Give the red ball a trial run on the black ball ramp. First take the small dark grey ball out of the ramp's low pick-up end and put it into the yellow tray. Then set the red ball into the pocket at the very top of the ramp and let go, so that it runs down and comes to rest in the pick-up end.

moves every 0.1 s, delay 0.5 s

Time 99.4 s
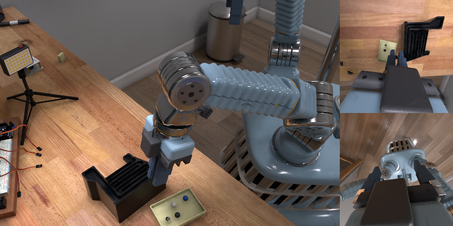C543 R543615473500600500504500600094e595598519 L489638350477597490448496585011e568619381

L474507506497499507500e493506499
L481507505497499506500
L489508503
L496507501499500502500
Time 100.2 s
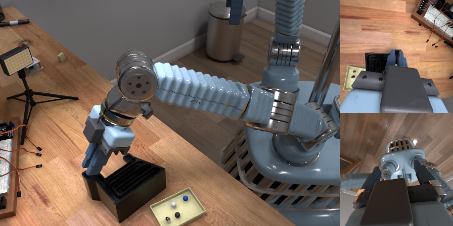C543 R543615473500600500504500600094e595598519 L456642357453585477445492583011e554626385

L501499501500500500507
hold
hold
hold
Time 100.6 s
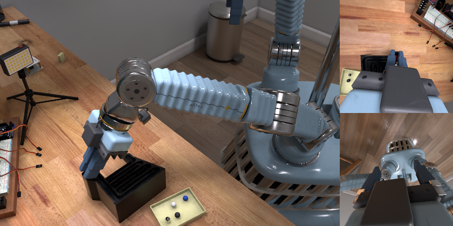C543 R543615473500600500504500600094e595598519 L455644357452585477445491583011e555626384

L501496501
L502490501
L504483503
L513476507
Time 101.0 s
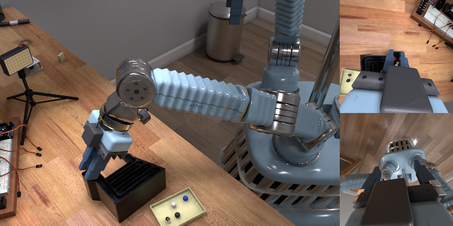C543 R543615473500600500504500600094e595598519 L455644357452585477445491583018e555626384

L523472511
L529472514
L528476514
L521483511
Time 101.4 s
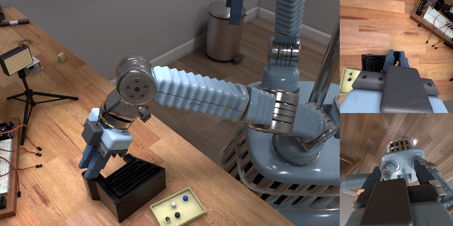C543 R543615473500600500504500600094e595598519 L456641357452585478445491583018e554626386

L515488508
L508494504
hold
hold
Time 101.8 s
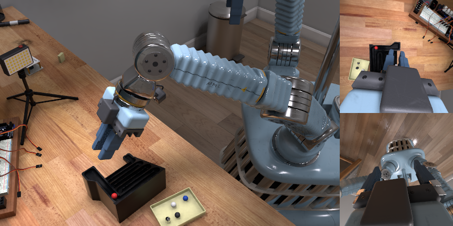C543 R543615473500600500504500600094e595598519 L466631362452585477445491583018e564618386

hold
hold
hold
hold
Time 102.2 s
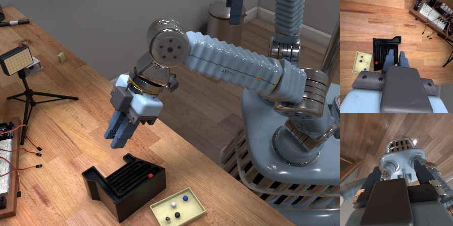C543 R543615473500600500504500600094e594598519 L470628364452585477445491583018e568615387

hold
hold
hold
hold
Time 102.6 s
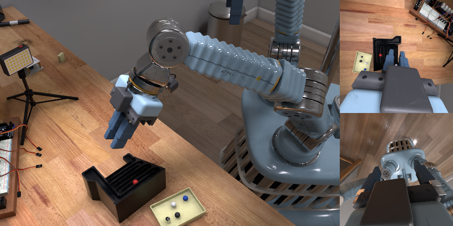C543 R543615473500600500504500600094e595598519 L470628364452585477445491583018e568616387

hold
hold
hold
hold
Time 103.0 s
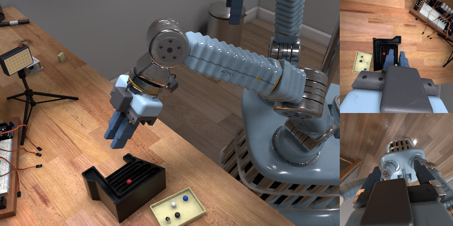C543 R543615473500600500504500600094e595598519 L470628364452585477445491583018e568616387

hold
hold
hold
hold
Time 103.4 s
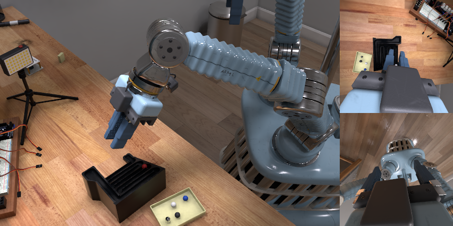C543 R543615473500600500504500600094e595598519 L470628364452585477445491583018e568616387

hold
hold
hold
hold
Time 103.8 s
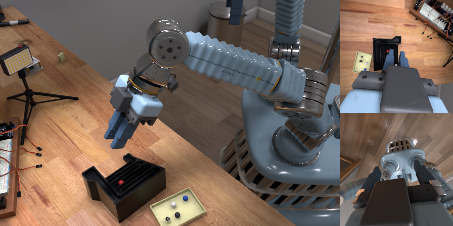C543 R543615473500600500504500600094e595598519 L470628364452585477445491583018e568616387

hold
hold
hold
hold
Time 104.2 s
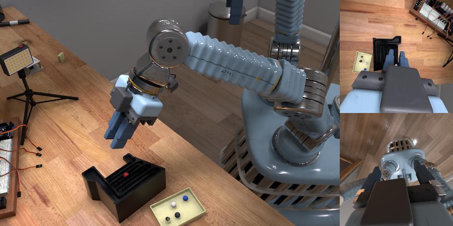C543 R543615473500600500504500600094e595598519 L470628364452585477445491583018e568616387

hold
hold
hold
hold
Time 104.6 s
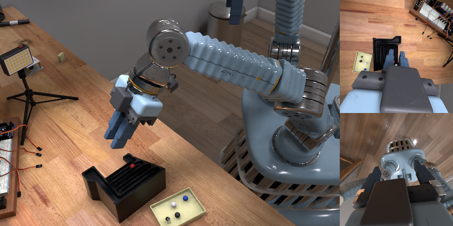C543 R543615473500600500504500600094e595598519 L470628364452585477445491583018e568616387

hold
hold
hold
hold
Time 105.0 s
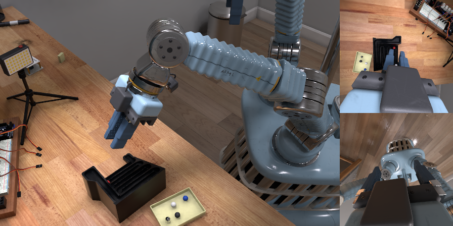C543 R543615473500600500504500600094e595598519 L470628364452585477445491583018e568616387

hold
hold
hold
hold
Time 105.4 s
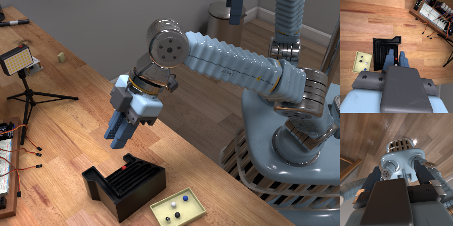C543 R543615473500600500504500600094e595598519 L470628364452585477445491583018e568616387

hold
hold
hold
hold
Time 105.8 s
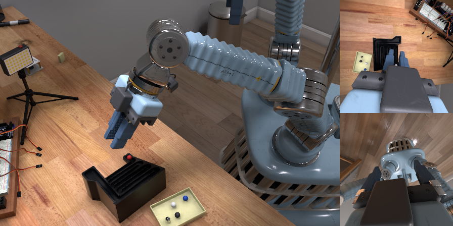C543 R543615473500600500504500600094e595598519 L470628364452585477445491583018e568616387

hold
hold
hold
hold
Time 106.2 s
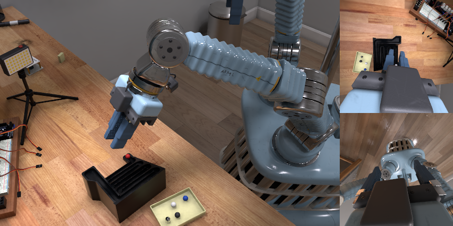C543 R543615473500600500504500600094e595598519 L470628364452585477445491583018e568616387

hold
hold
hold
hold
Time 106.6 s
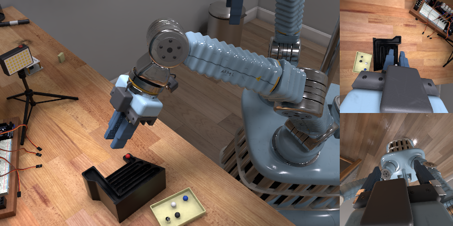C543 R543615473500600500504500600094e595598519 L470628364452585477445491583018e568616387

hold
hold
hold
hold
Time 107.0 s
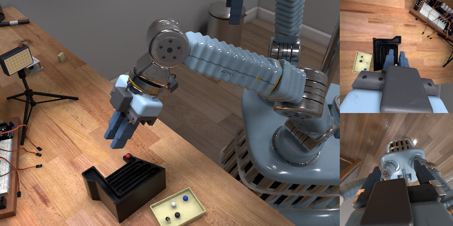C543 R543615473500600500504500600094e595598519 L470628364452585477445491583018e568616387

done
